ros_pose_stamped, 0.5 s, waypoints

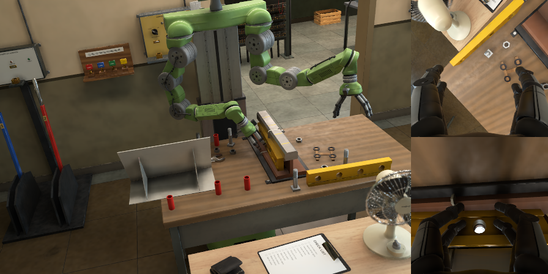R 228 129 60, 2 53 -85, -100 5 0, 54, tips 18 -35 147, 18 35 147, -18 35 147, -18 -35 147. L 482 498 270, 25 0 -97, -68 -71 -18, 126, tips 18 74 147, 18 -74 147, -18 -74 147, -18 74 147. Base. Camera 1934 -335 1099, -87 9 -48, 17 98 -12
right_pose: {position: {x: 0.2281, y: 0.1293, z: 0.0603}, orientation: {x: -0.664, y: 0.695, z: 0.191, w: 0.199}}
right_gripper: {position: 0.0543}
right_thumb: {thumb_x: 0.0185, thumb_y: -0.0349, thumb_z: 0.1466}
right_index: {index_x: 0.0184, index_y: 0.0354, index_z: 0.1466}
right_middle: {middle_x: -0.0184, middle_y: 0.0353, middle_z: 0.1465}
right_ring: {ring_x: -0.0184, ring_y: -0.0348, ring_z: 0.1468}
left_pose: {position: {x: 0.4815, y: 0.4982, z: 0.2704}, orientation: {x: -0.917, y: 0.378, z: -0.117, w: 0.050}}
left_gripper: {position: 0.1261}
left_thumb: {thumb_x: 0.0184, thumb_y: 0.0740, thumb_z: 0.1466}
left_index: {index_x: 0.0184, index_y: -0.0741, index_z: 0.1465}
left_middle: {middle_x: -0.0184, middle_y: -0.0741, middle_z: 0.1465}
left_ring: {ring_x: -0.0184, ring_y: 0.0741, ring_z: 0.1465}
base: {forward: 0.0000, left: 0.0000, turn_left: 0.000}

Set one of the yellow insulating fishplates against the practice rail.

right_pose: {position: {x: 0.2305, y: 0.1438, z: 0.0630}, orientation: {x: -0.680, y: 0.678, z: 0.197, w: 0.197}}
right_gripper: {position: 0.0549}
right_thumb: {thumb_x: 0.0185, thumb_y: -0.0351, thumb_z: 0.1466}
right_index: {index_x: 0.0184, index_y: 0.0353, index_z: 0.1465}
right_middle: {middle_x: -0.0184, middle_y: 0.0342, middle_z: 0.1472}
right_ring: {ring_x: -0.0184, ring_y: -0.0360, ring_z: 0.1466}
left_pose: {position: {x: 0.4816, y: 0.4977, z: 0.2706}, orientation: {x: -0.917, y: 0.378, z: -0.118, w: 0.049}}
base: {forward: 0.0005, left: -0.0001, turn_left: 0.000}
